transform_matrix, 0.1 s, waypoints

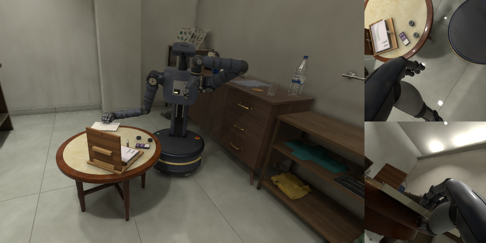R 232 -561 470, 92 13 -36, 36 5 93, 23, tips 15 28 124, 21 66 125, 4 66 125, -13 67 122, -27 69 109. L 378 120 827, -4 53 -85, -7 85 53, 96, tips 15 12 123, 21 -106 124, 4 -106 125, -13 -107 122, -28 -104 102. Base. Camera 1665 90 1199, -91 -3 -41, -7 99 9
right matrix: -0.138 0.355 0.924 0.232 0.990 0.050 0.129 -0.561 0.000 0.933 -0.359 0.470; gripper: 0.023; thumb: 0.015 0.028 0.124; index: 0.021 0.066 0.125; middle: 0.004 0.066 0.125; ring: -0.013 0.067 0.122; little: -0.027 0.069 0.109
left matrix: -0.997 -0.075 -0.036 0.378 -0.083 0.846 0.527 0.120 -0.009 0.528 -0.849 0.827; gripper: 0.096; thumb: 0.015 0.012 0.123; index: 0.021 -0.106 0.124; middle: 0.004 -0.106 0.125; ring: -0.013 -0.107 0.122; little: -0.028 -0.104 0.102
base: 0.000 0.000 0.000

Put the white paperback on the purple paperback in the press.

right matrix: -0.140 0.361 0.922 0.236 0.990 0.052 0.130 -0.560 -0.001 0.931 -0.365 0.470; index: 0.021 0.065 0.125; ring: -0.013 0.066 0.122; little: -0.027 0.068 0.109
base: 0.000 0.000 -0.001
